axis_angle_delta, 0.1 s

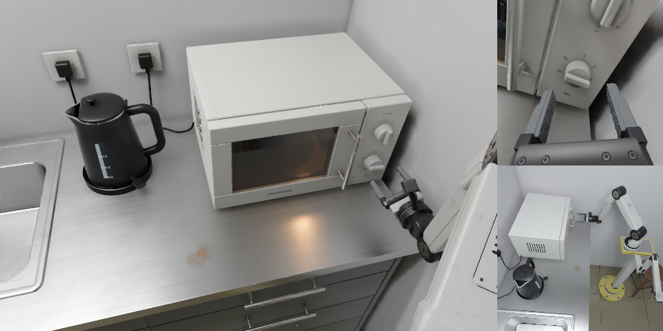R 556 -253 109, 100 0 0, 0 -87 50, 58. Camera 70 226 724, 69 -19 -70, -25 -97 2

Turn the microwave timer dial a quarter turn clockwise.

position: -3.5 0.0 1.4; rotation: 0.22 -0.65 0.73 0.1
